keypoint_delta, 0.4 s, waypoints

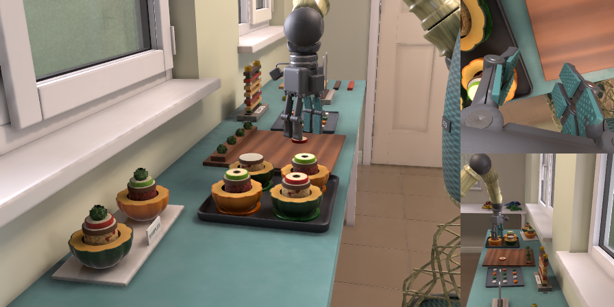R 159 315 1098, 0 100 -1, 77 1 64, 56. Camera 431, -1 32 95, 100 4 0

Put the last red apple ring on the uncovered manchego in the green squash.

R515505650501501501501500501
